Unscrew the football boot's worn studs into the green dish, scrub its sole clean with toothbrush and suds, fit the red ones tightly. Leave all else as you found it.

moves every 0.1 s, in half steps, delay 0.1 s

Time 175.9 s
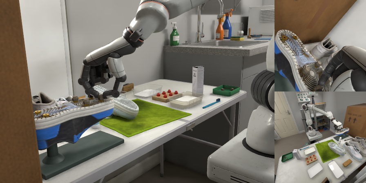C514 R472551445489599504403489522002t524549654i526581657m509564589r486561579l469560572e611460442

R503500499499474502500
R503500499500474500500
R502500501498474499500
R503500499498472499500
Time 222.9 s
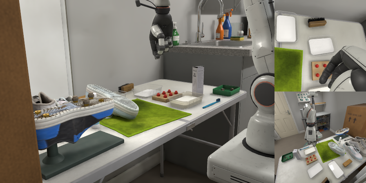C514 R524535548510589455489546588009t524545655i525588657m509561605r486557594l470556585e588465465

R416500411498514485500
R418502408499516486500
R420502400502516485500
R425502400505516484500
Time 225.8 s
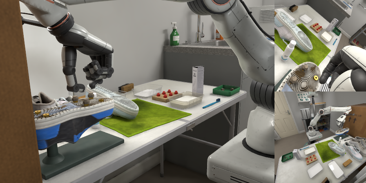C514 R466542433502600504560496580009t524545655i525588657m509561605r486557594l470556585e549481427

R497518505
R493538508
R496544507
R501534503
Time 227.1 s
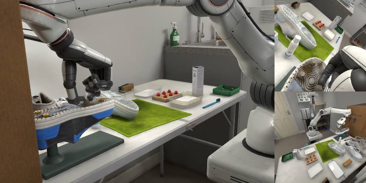C514 R464552434502600503560496580002t524549655i526582657m509561605r486557594l470556585e547482427

Rt501503498i501496497r500500499l500500499
Rm500500498r500500498l500500498
Rt500505499i501496498r500500497l500500497
Rt500505498m500500497
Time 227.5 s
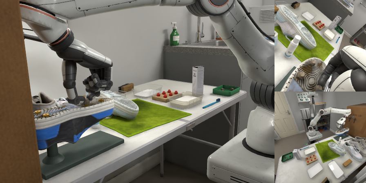C514 R465552434502600503560496580001t525548654i526580656m509561604r486557592l470556583e547482427

Rt500506498i500494498r499501498l500500498
Ri501494497m500500498r499501498
Rt501507497i501493497m500500498l500501499
R502500501500492500500
R502498501500478500500
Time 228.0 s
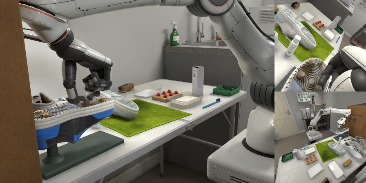C514 R465551434502600503558496581001t525548655i526580657m509562600r486558589l469557581e548482427

R502500501500466500500t501509496i502492496m500500499r500500498l501500499
R502500501499460502500i502491496m500501498l501500498
R501500503499460502500t499510495i502490495
R501500503500458500500i502489495
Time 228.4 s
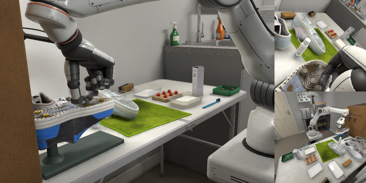C514 R465551434501600503534496594002t526548655i526581657m509562598r486558588l470557579e556476427

R501500503500456500500t499511495m500500499r500501499
R501500503500458500500t500512495i502488494
R501500503500456500500
R502500501499452502500t502513494i502488494m500500499r500500499l500500499
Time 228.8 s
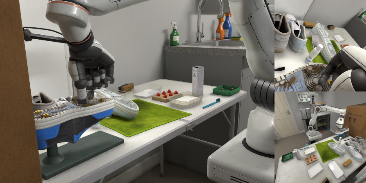C514 R464551434500600504502496600001t524549655i526580657m509562597r486558587l470557579e565470429

R501500503499440502500
R501500503500426500500t502514493i503487493m500500499r500500499
R501500503502420501500
R501500503499426502500t502515493i502486493m500500499r500501499l501501499
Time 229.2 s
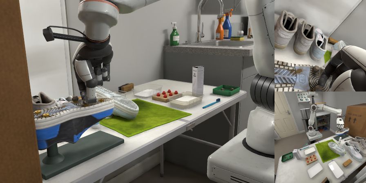C514 R464551435499600504452496587001t524549655i527580657m509562596r486558586l469557578e581463435

R502500501499446502500t503516492i502485492
R502500501501476503500
hold
Rt503518491i503483491m500500499r500500499l500500499
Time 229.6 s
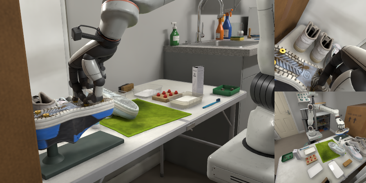C514 R464551435497600503431496572001t524549655i527580657m509562596r486559585l470558577e589462437

hold
R501500498500484500500m500500498r499501498l500500499
R499500497498456499500t503519490i498483490m500501497r499501497l500501498
R498500499498438499500t503517491i497485491m500501496r500501497l500501497
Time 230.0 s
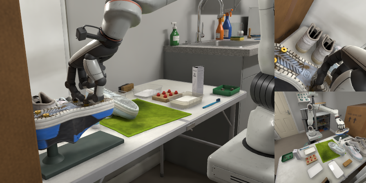C514 R464551435497600503425496566000t524549655i533580657m509563594r486559584l469558576e590461438

R499502497500436500500t504515492i494487492r500501497
R499502497500442500500t505513493i494488493m500500498l501501498
R502502501498450499500t506512494i499488494m500500498r500501498
R502502504497458501500t505512494i501489495
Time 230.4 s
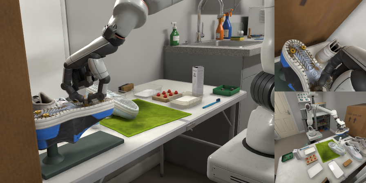C514 R463551434497600502403497525002t523549655i527581657m509563590r486560580l469559573e597460441

R503502502499462502500t505511494
R502502501499464502500i501490496
R502502501498466499500t504511495
R502502501498464499500
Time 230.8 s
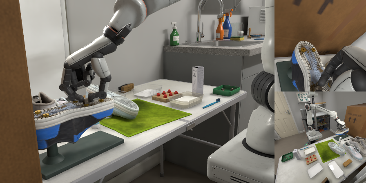C514 R463551434496600501400496496002t524548655i526581657m509564589r486561580l469560572e598460441

R502502501498462499500
R502502501498460499500
R502502501498458499500
R502502501498452499500
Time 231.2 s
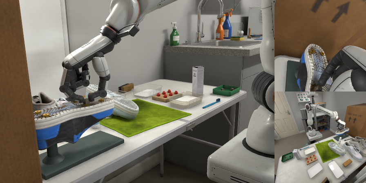C514 R463551435496600501406497467003t525548655i526581657m509564589r486561580l469560572e595461442

R502502501498446499500
R500502500497440498500
R501502498497434498500
R501502498498424499500i501491496
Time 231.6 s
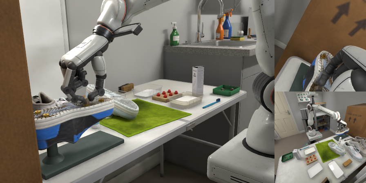C514 R462551434497600499432497427003t525548655i526581657m509564589r486561580l469560572e582463445

R501502498499418497500
R501502498498418496500
R501502498498424496500
R503502499498442496500
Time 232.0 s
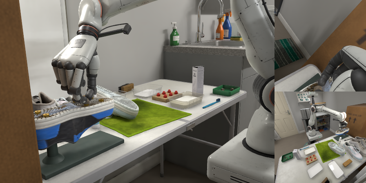C514 R462551434497600498479497402003t525548655i526581657m509563589r486561580l469560572e568468449

R502502501498472496500
hold
hold
R502500501t501509496i501493497
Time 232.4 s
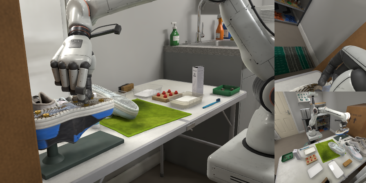C514 R462551433499600497498497400003t526548655i526581657m509564589r486561580l469560572e559473450

R502498501501506498500t500503499i500497499
R502494501501528498500t500499500i500501500
R502490501500556500500
R503488502500574500500t500497500i499503500
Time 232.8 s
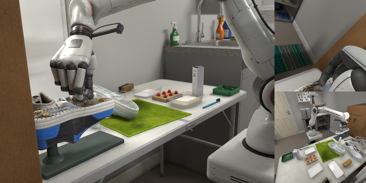C514 R462551434500600498483498401003t525548655i526581657m509564589r486561580l469560572e561472450

R505492503499582502500t500496500i499506500m500499503r500499502l500499502
R505496503501580503500i499506499m500499508r500499505l501497504
R505496503501574503500t499499499m500498510r500498505l501496506
R503494502501568503500t499501499m499499510r500498509l501498507
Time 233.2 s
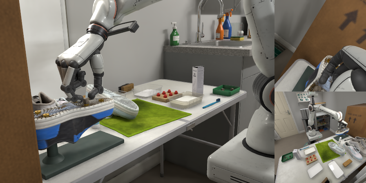C514 R463550434499600498431498427009t525544655i525587657m509562595r486559583l469557575e579464446

R503494502502562504500m499500508
R504496500502556504500m500500503r500499506l500500505
R504496500502550501500m500501503
R504496500502544501500i500499500r500500502
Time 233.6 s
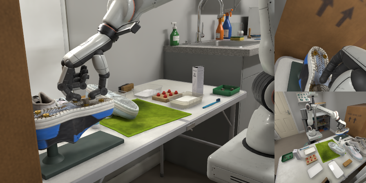C514 R463550435497600499405497469008t525545654i525589657m509561604r486557592l469556583e594461442

R503496499502540501500l501500501
R503496499502538501500
R502498501502538501500
R503498502502536501500
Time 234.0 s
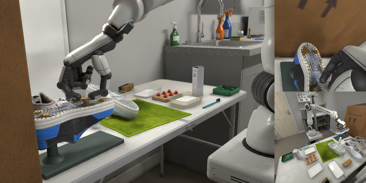C514 R463550435497600500400497498009t525545654i525589657m509562605r486557593l470555584e598460441

R504498500502538501500
R504498500503540499500
R502498501503544499500
R502498501503552499500
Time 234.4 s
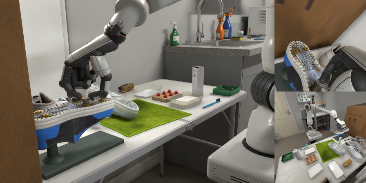C514 R464550434496600501403496523009t525545654i525589657m509562605r486557593l470555584e599460441

R502498501503560499500
R502496501503574499500
R503498502503586499500
R503498499503592499500
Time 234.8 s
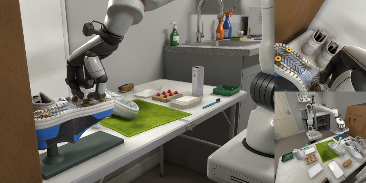C514 R464550435497600502432496573009t525545654i525589657m509562605r486557593l470555584e589461438

R503498499503592499500
R503500499502592497500
R502500497502594497500
R500504496500592496500
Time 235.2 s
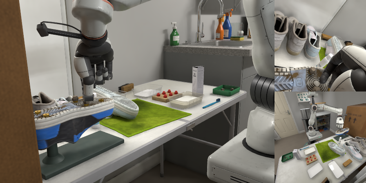C514 R464549434498600504495496600009t525545654i525589657m509562605r486557593l470555584e569468430

R502508497499590497500
R502510497499582497500
R502510497499570497500
R501508498499546497500
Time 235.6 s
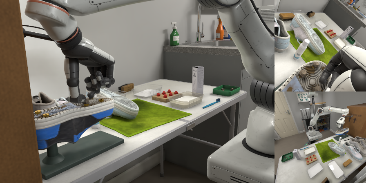C514 R464551434500600504548496588009t525545654i525589657m509562605r486557593l470555584e554477427

hold
R503500499498504499500
hold
Rt500501501i500498500
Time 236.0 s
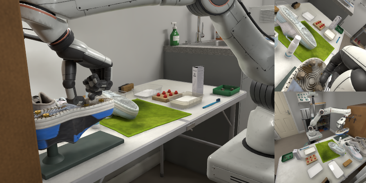C514 R464551434502600503560496580009t525545654i525589657m509562605r486557593l470555584e548482427

Rt500504500i501495500
Rt500504500i501495500
Rt500504500i501494500
Rt500499500i500494500
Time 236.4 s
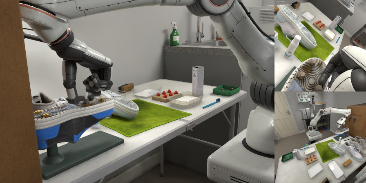C514 R464551434502600503560496580003t525549655i526584657m509562605r486557593l470555584e548482427

Rt500498500i500494500
Rt500500499i500498498
Rt500504498i501497497m500500498r500500498l500500498
Rm500500496r499500496l500501497
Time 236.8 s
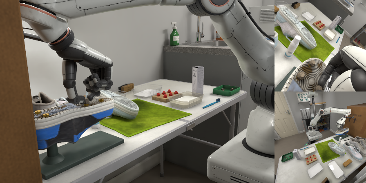C514 R464551434502600503560496580002t525548654i526581657m509562605r486557593l470556584e548482427

Rt500505499i501495498m500500495r500500496l500500496
R502498501500498500500m500500495r500500496l501501496
R502498501500478500500t500504499m500500496r500500496l501501497
R503498502500450500500m500500496r500501496l501501497
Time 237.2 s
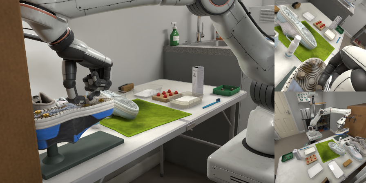C514 R464551434502600503558496581002t525549654i526582657m509562599r486557588l470556579e548482427

R502498504500430500500t500505498i501494497m500500496r500501496l500501497
R502498504500418500500i501493497m500500496r500501496l500501497
R502498504499410502500t500507497i501493496m500500496r499501496l500501497
R502498504499408502500t500508497i501492496m500501496l500501497
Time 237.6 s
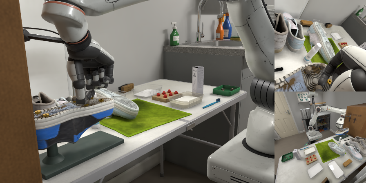C514 R464551434501600504498496600001t525549654i526581657m509562593r486558582l470558575e567469430

R502498504501408503500t501509496i502491495m500501497r499502498l500501498
R501498503501410503500m500501498r500502498
R501498503499408502500
R501498503499410502500m500501499r500501499
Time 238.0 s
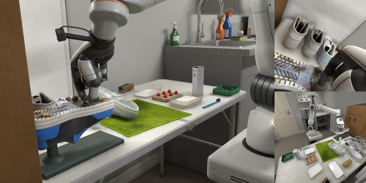C514 R464551435499600504441496581002t525549654i526581657m509563590r486560580l469559573e582463435

R501500503499418502500
R502500501498428503500
R502500501498440503500
R502500501499450502500
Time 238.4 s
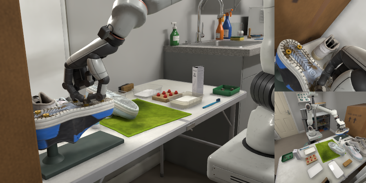C514 R463551435497600502404496529002t525549654i526582657m509564589r486561580l469559573e597460441

R502500501497456501500
R502500501497462501500
R502500501499464502500
R502500501500466500500
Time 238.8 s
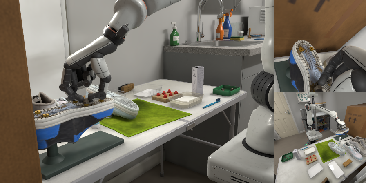C514 R463551435497600501400496502002t525549654i526582657m509564589r486561580l469559573e598460441

R502500501498464499500
R503500499498462499500
R503500499497460501500
R503500499497456501500
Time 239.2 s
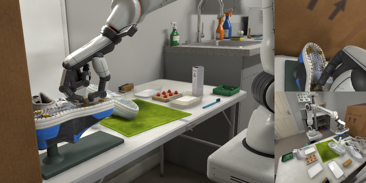C514 R463551435497600501403497474002t525550654i526582657m509564589r486561580l469559573e596461442

R503498499498450499500
R501498498498444499500
R501498498498438499500
R501498498498432499500
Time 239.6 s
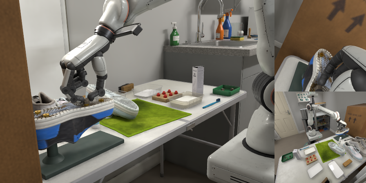C514 R463551434497600500421497439002t525550654i526581657m509564589r486561580l469559573e588462444

R501498498498424499500
R501498498498418499500
R504498498498414499500
R504498498499412497500
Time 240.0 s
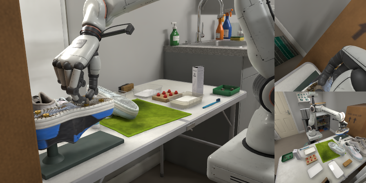C514 R462552434497600498476497403002t525549654i526581657m509564589r486561580l469559573e566469449

R504498498500418496500
R504498498500428496500
R503498499499448497500
hold
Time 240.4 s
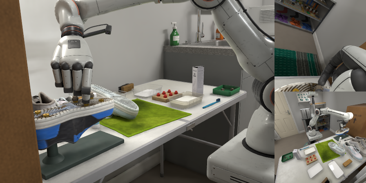C514 R463552433500600497526498403002t525549654i526581657m509564589r486561580l469559573e552477450

R503498499499496497500
Rt500507497i501492496
R503498499501500498500t500506497
Rt500505498i501493497
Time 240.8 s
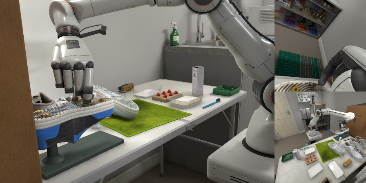C514 R463552433501600497531497405002t525549654i526581657m509564589r486561580l469559573e549480450

Rt500503499i501495498
hold
Rm500500501
Rt500504498
R503500499
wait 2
R503498499t500502499i500498499
R502496501500504500500t500501500i500500501
R502492501500526500500t500499500i500501500
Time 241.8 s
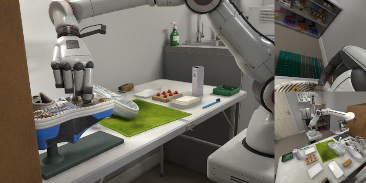C514 R463552433501600497530497405003t525549654i526581657m509564590r486561580l469559573e549480450

R503488502502552501500t500498500i500502500
R503488502501572503500t500497500i500503500
R502492504500582504500t500496500i499507500m500498506r500499502l501498503
R502496504500588504500t500498500m500499508r500497509l501496505
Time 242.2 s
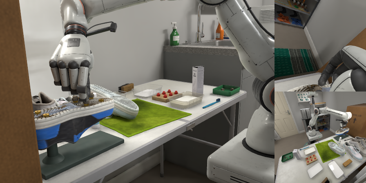C514 R462550433501600498489498401006t525546654i526584657m509564590r486561580l469559573e563470449

R505496503500586504500i499503499m500500509l501498507
R505496503500582504500m500500508r500499504l500499505
R505496503501576503500t500501500m500500503r500500503
R503496502502570504500m500500503r500500503l500500502
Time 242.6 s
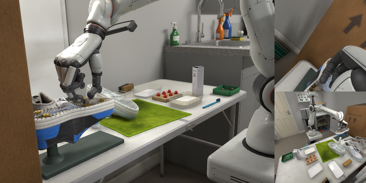C514 R463550434499600498433498426009t524545654i525588657m509563602r486558588l469556580e582463445

R503496502502564504500m500500503l501500502
R504496500502556504500r500500503l501500502
R503498502502548504500m500499502r500500503l501500503
R504496500502544504500
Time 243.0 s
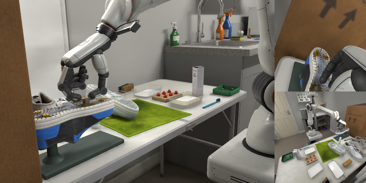C514 R463550434498600499409498459009t524545654i525588657m509562604r486558591l470556582e592461443

R504496500502542501500
R504496500502538501500
R502498501503536502500
R502498501503536502500
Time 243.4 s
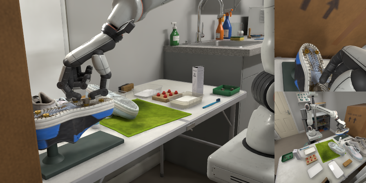C514 R463550435497600499401497490008t524545654i525588657m509561605r486558594l470556584e597460442

R502498501502536501500
R504500500500540500500
R504498500503544499500
R504498500503552499500
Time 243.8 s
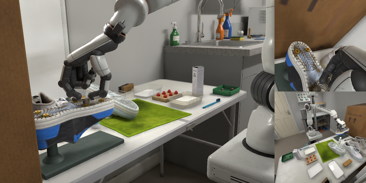C514 R463550434496600500403496523008t524545654i525588657m509561605r486558594l470556584e599460441

R502498501503560499500
R502498501503572499500
R503498499503584499500
R504498498503592499500
